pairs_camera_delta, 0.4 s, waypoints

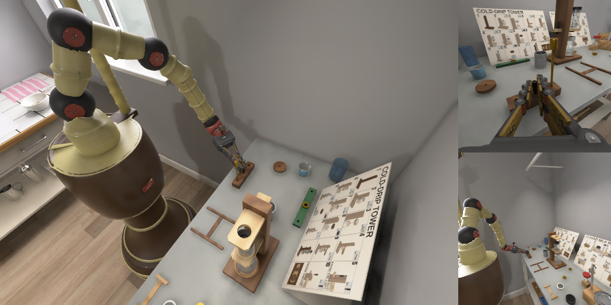R 53 57 1001, 51 75 -41, -86 42 -29, 11. Base. Camera 838, -8 -67 -74

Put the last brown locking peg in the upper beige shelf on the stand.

position x=-36 y=-34 z=-26 rotation rx=+0.6 ry=+2.5 rz=+2.9 grip=-10 | base forward=+0 left=+0 turn_left=+0.0
